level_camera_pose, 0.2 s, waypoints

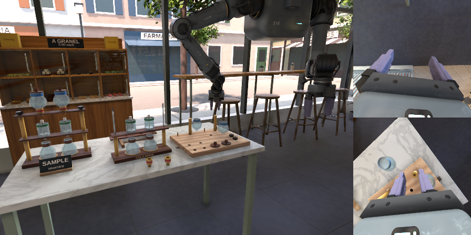R 244 278 1319, 3 91 42, 100 0 -7, 36. L 602 214 865, 0 100 0, 98 0 21, 94. Base. Camera 1181, 0 25 97, 100 2 0
R561570580503591542600500493036 L650554466500600500598500521094 B500500500

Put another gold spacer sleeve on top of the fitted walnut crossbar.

R562574580503591542600500493036
